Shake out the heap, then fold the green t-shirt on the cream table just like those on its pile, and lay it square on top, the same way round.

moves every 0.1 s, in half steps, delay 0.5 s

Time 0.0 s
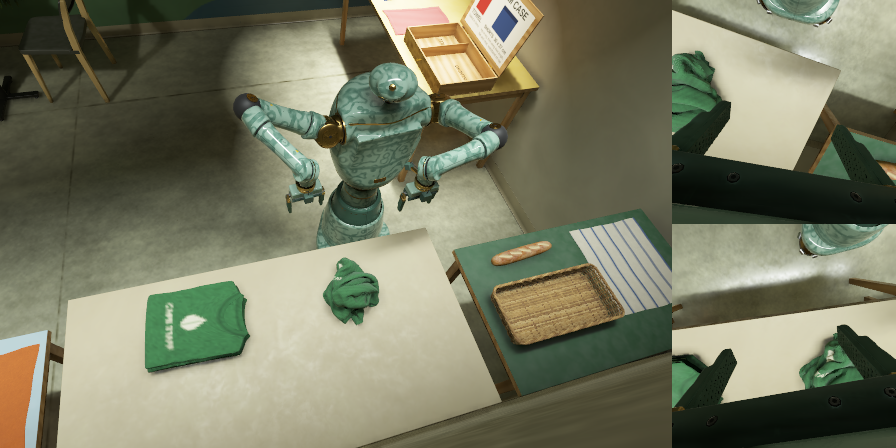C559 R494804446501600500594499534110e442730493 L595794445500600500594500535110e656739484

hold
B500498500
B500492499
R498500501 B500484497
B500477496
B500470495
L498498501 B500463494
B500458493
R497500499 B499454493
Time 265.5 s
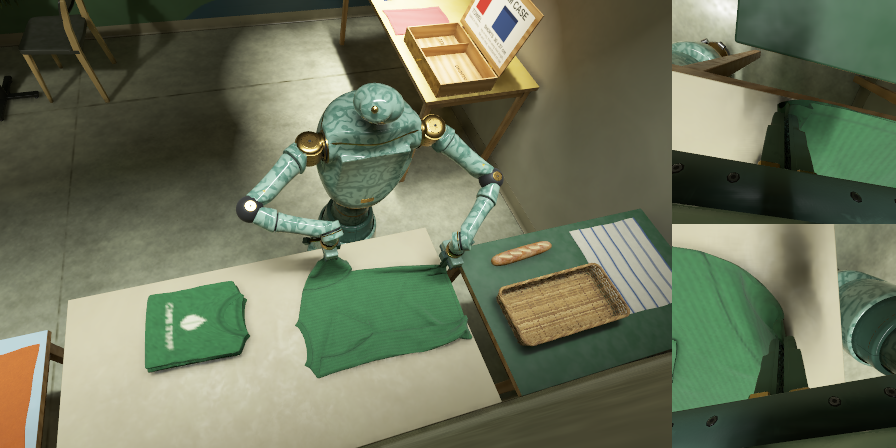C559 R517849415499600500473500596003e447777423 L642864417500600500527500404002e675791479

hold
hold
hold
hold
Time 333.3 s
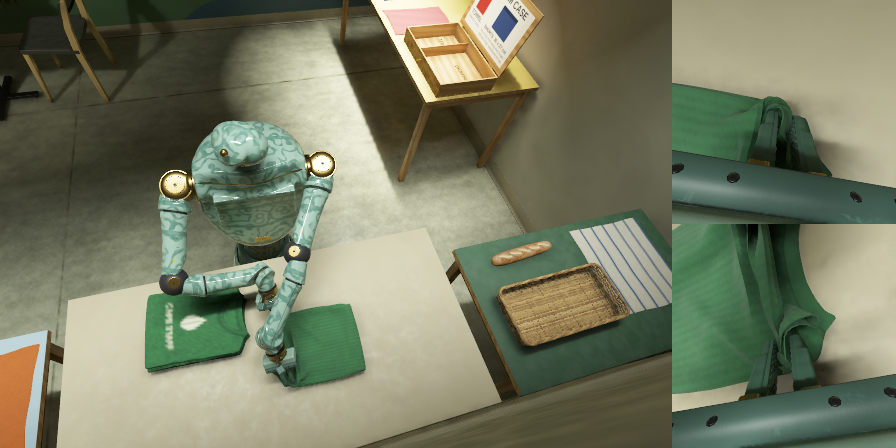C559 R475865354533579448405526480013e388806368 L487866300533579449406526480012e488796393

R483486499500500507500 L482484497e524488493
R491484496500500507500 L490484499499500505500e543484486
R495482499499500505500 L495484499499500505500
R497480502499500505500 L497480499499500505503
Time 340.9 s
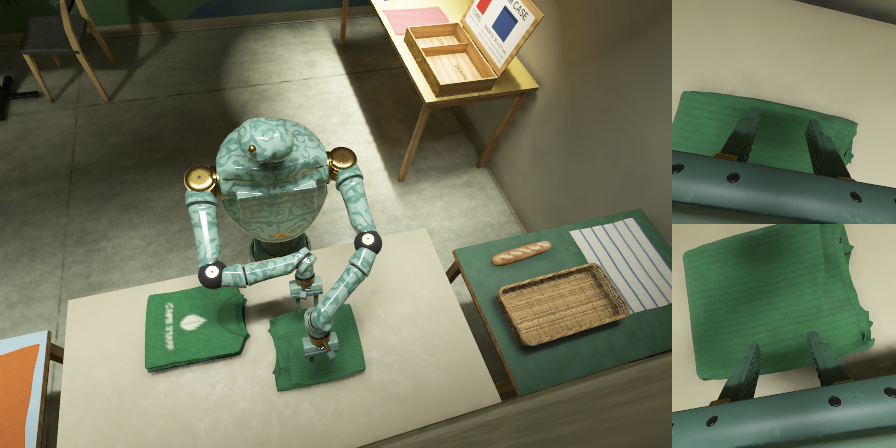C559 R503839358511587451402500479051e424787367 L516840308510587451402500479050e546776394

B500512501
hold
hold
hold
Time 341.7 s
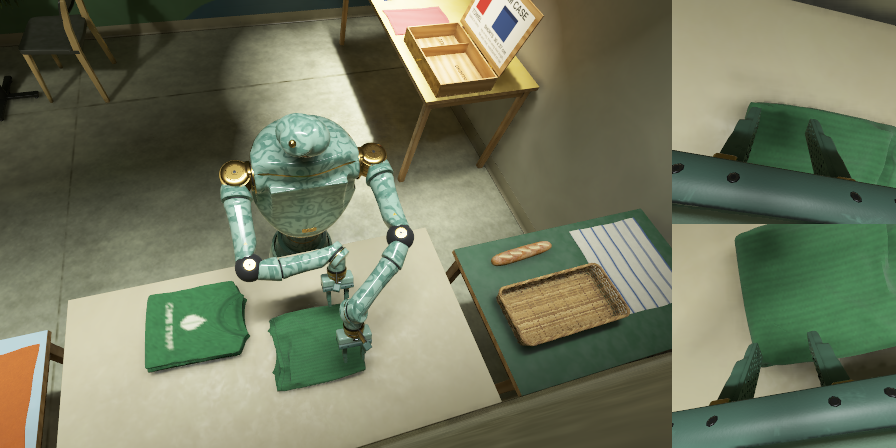C559 R527839364511587451402500479051e451787373 L541840314510587451402500479050e573776401

R511510503499500503500 L508510502499500503500
R521520504 L515520502
R528528504499500505503 L521528504499500505503
R531538505497500507500 L524538504499500505500
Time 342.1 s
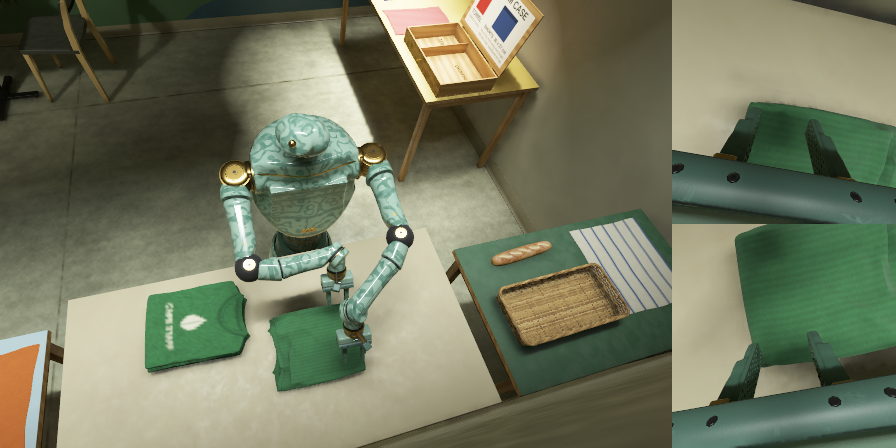C559 R527839364511587451402500479051e451787373 L541840314510587451402500479050e573776401

R533544504498500508500 L525544503497500507500
R531548505498500508500 L524548504498500508500
R528550504497500507500 L523550503498500508500
R524552504497500507500 L517550501498500508500
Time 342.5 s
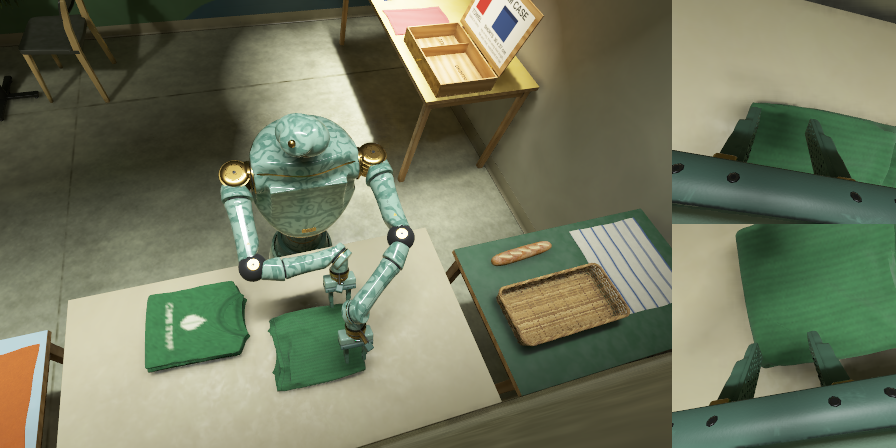C559 R530842364509587451402498479052e453788374 L543843314509587451402498479051e574778401

R518550503499500505500 L514552503497500507500
R514548503499498505500 L511548503499500505500
R511544503499498505500 L508542502499500505500
R507532500 L503530501
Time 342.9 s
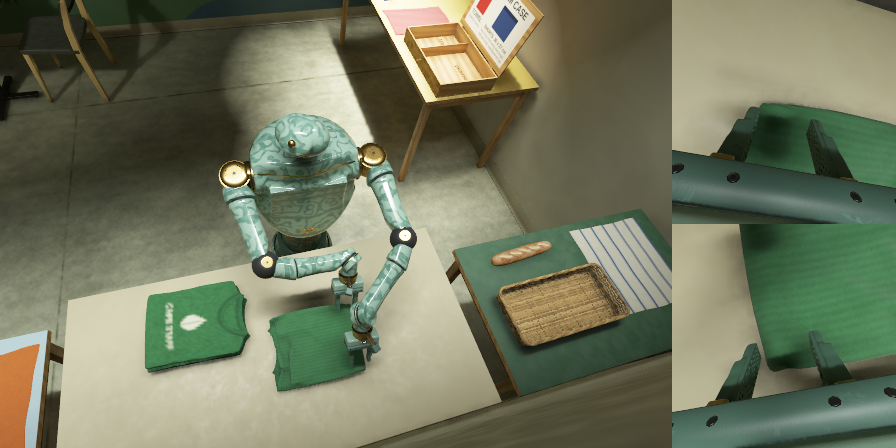C559 R537852365504586450403492479054e463793379 L548852315504587450403493479053e578784404

R503518501 L501520502
R501508502
hold
hold
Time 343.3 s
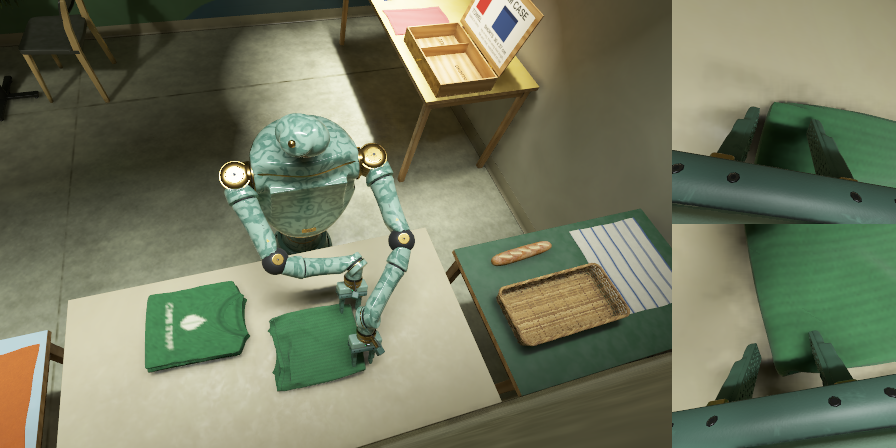C559 R540862365500586449403488479054e470798385 L551862315501586449403488479053e579791406

hold
hold
hold
hold
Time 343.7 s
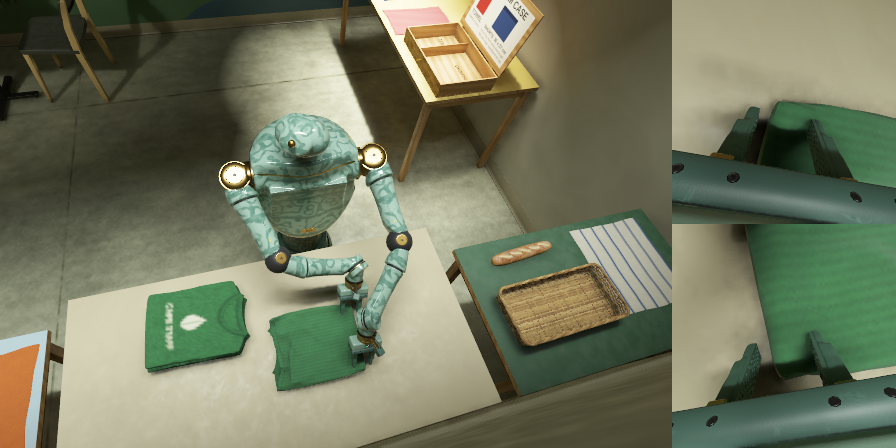C559 R541867365499586449403486479054e472800388 L551867315499586449403487479053e577795407

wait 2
R501502502 L500502500
R501506502 L500508500
R500508500 L498510501
R498506501 L499508503
R498504501 L501506502
R500504500 L501506502
R500504500 L500506500
L500506500
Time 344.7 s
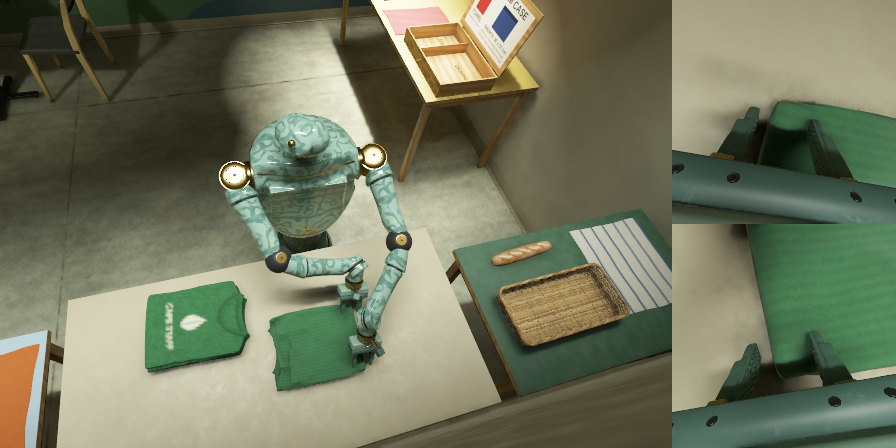C559 R542867365499586449403486479054e472801388 L551868315499586449403487479053e577795406

R500502500
R500502500
R500502500 L501504502
R498502501 L501504502500500500500
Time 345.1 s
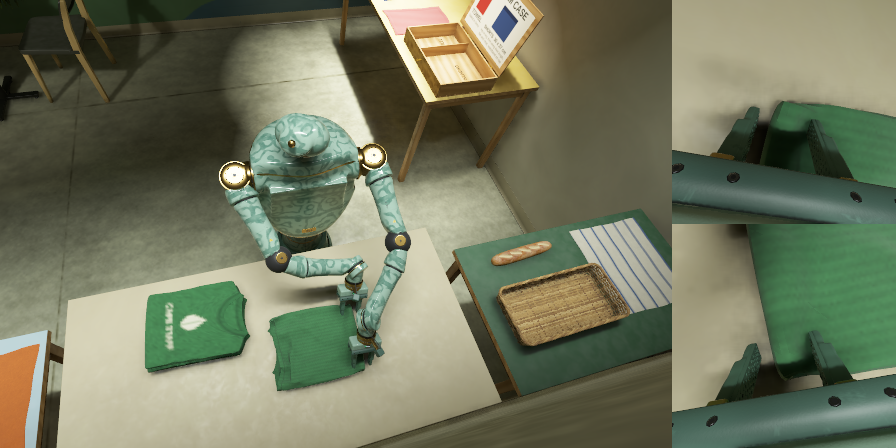C559 R542869365499586449403486479054e473801388 L551869315499586449403487479053e576796407

hold
R500502500 L500504500
hold
hold
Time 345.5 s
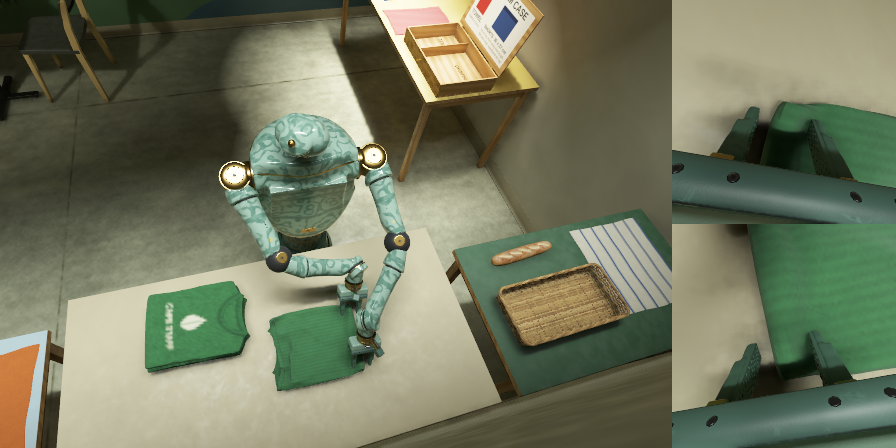C559 R542869365499586449403486479054e473802389 L551870315499586449403486479053e576796407

hold
R500502500501500502496 L501504502500500500496
R497502499499500503500 L498504501501500502500
R495504499499500503491 L496504500499500503495
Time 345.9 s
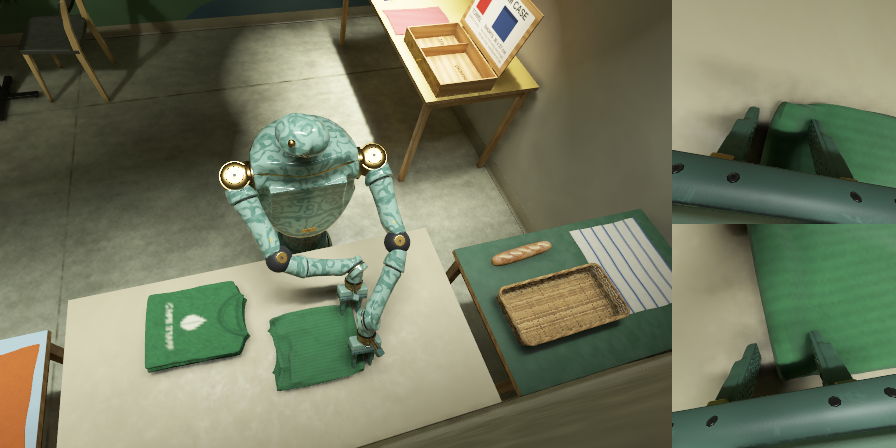C559 R542869365499586448403486479054e473802389 L551870315499586448403486479053e576797407

R492504498499500503500 L496504500499498503500
R492502498500500504494 L496506500500498504495
R492502498499500505500 L493504500
R493502497499500505495 L493504500500500504495
R492504498499502505500 L493504500
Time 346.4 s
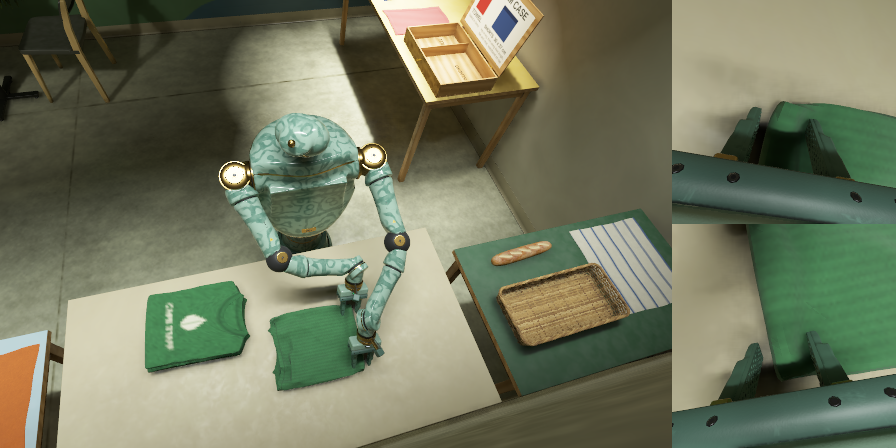C559 R541869365498586448403485479050e473802389 L551870315498585448403485480049e576797407

R492504498500502507495 L495504499500500504495
R492504498500500507500 L493504500499502505500
R492504498500500507495 L493506500500500507495
R489504497500500507500 L493504500500500507500
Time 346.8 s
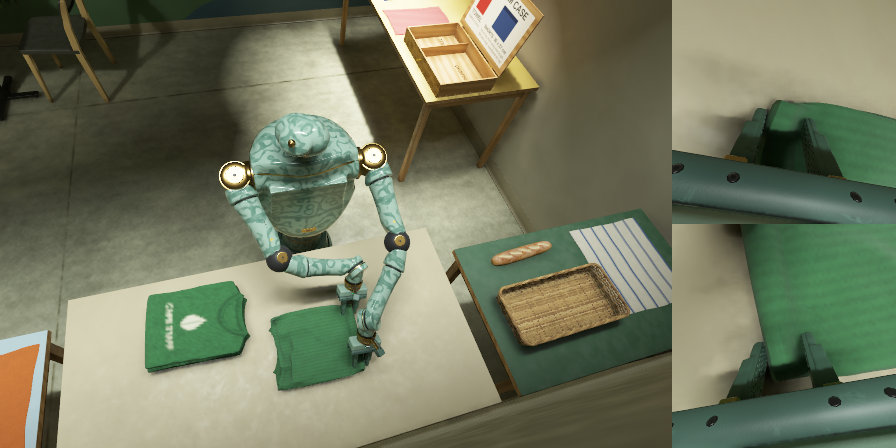C559 R540869365496585448404483479039e473802389 L550870315496585448404482479039e576797407

R492504498500500507496 L493506500499500505495
R492504498 L493506500500500504500
R495504499500500504500
hold
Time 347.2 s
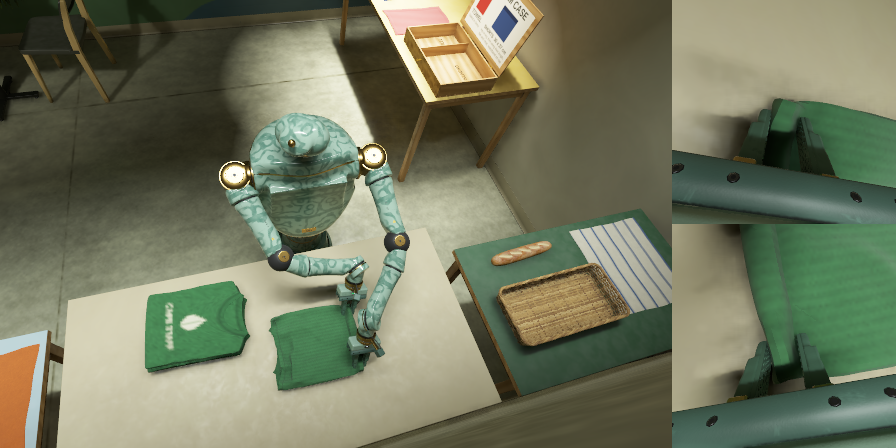C559 R539869365493584447405479479029e474802390 L549870315492584447405478480029e576798408

L497504499500500500500
hold
hold
hold
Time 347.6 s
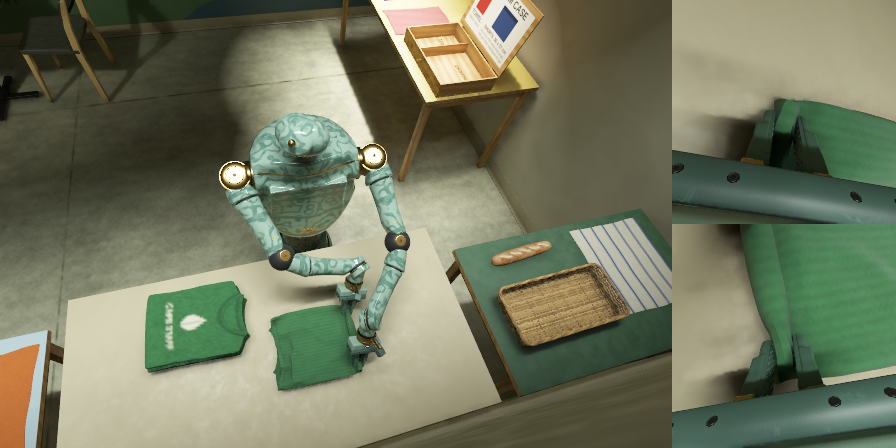C559 R538869365489584446405475479021e475802390 L548870315489583446406474480021e577799408

hold
R495504499501500502495 L496504500500500500495
R492504498499500503500
R492504498499500503495 L493504500501502502492
R492504498 L493506500
R493504497500502500493 L493506500500500500493
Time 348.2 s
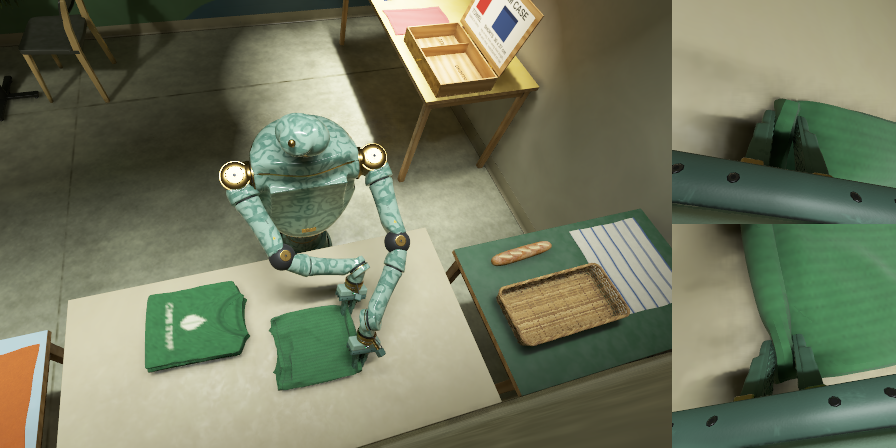C559 R538869365489583446406474479021e475802391 L548870315488583446406473479021e577799408

R496504498500502500493 L496504500500500500493
L500508500502500499495
R497506499503500501500 L502506499502500499495
R497504499 L500506500502500499495
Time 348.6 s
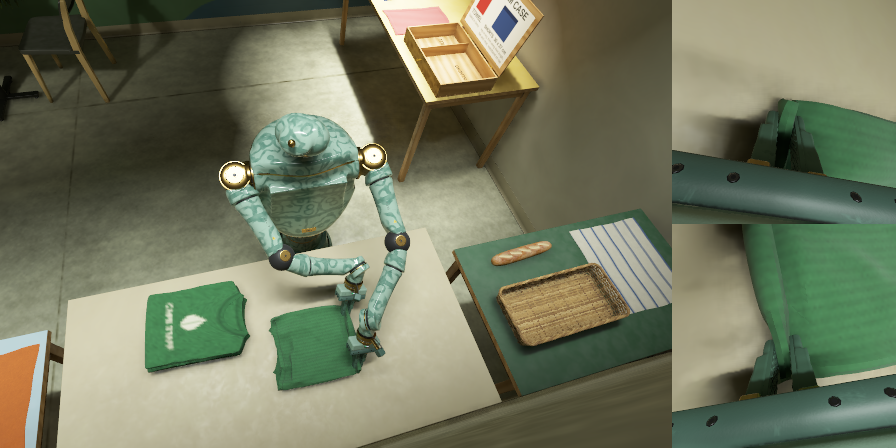C559 R537869364488583446406473479014e475802390 L547870314487583446406473480014e577799408

L500506500
R497504499 L502504499
L502504499
R497504499
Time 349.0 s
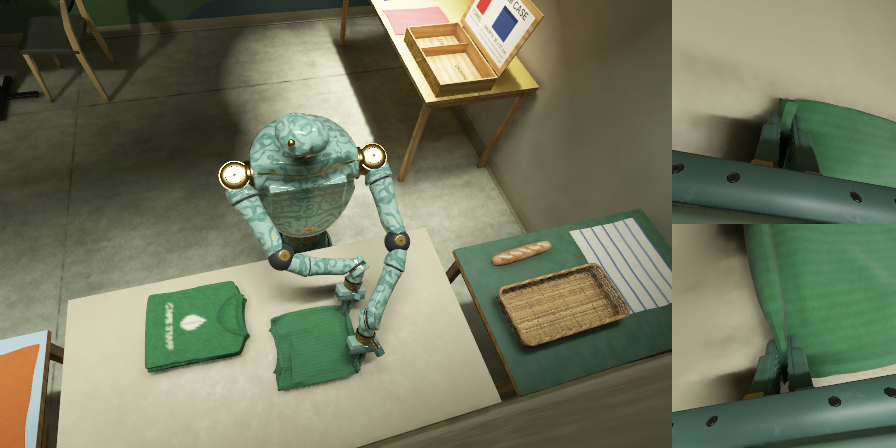C559 R537869364487583445406472480009e475802390 L546869314487583445406472480009e577799408

L500504500
R500502500
hold
hold
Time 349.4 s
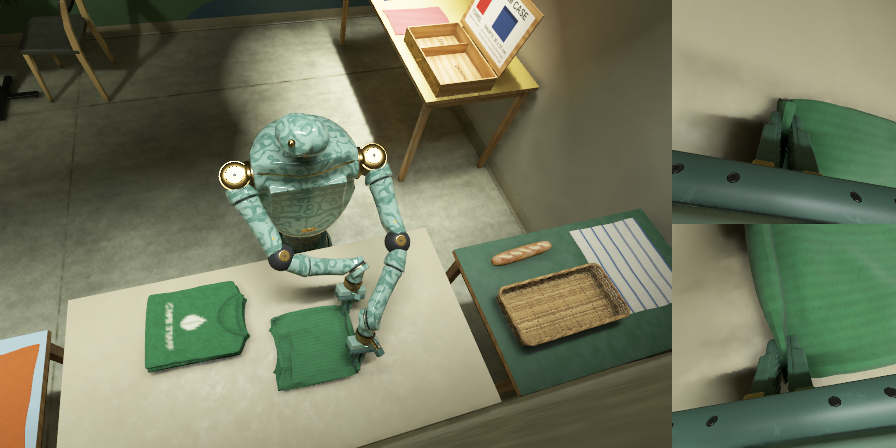C559 R537869364487583446406472480009e474801390 L546869314487583446406472480009e577799408

L502502499
hold
L500504500
hold
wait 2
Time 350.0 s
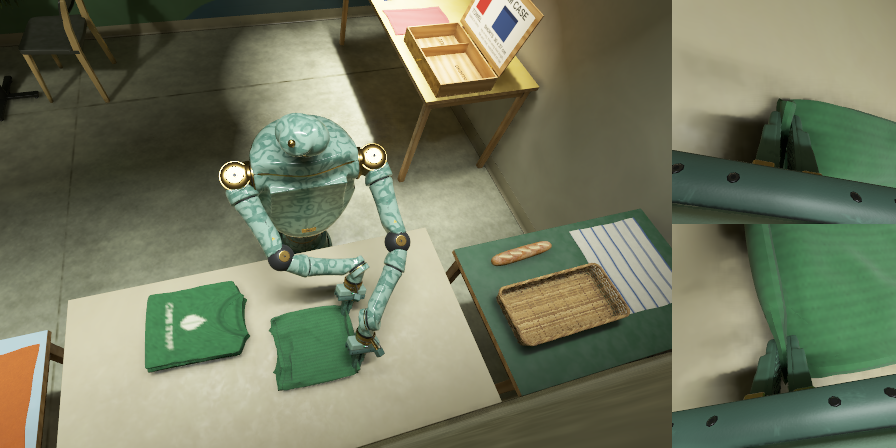C559 R537868364487583446406472480009e474801390 L546869314487583446406472480009e577798408

R498502501
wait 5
R500502500
L501502502
hold
L500504500
hold
hold
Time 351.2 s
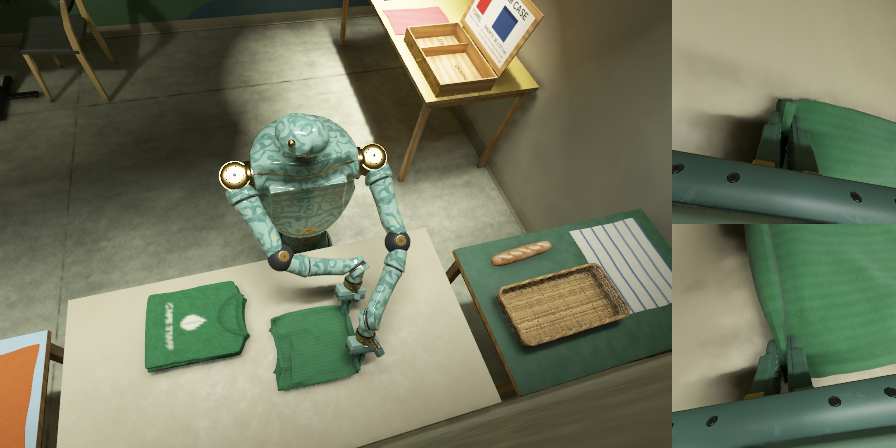C559 R536868364487583446406472480009e474801390 L546869314487583446406472480009e577798408

hold
hold
hold
hold
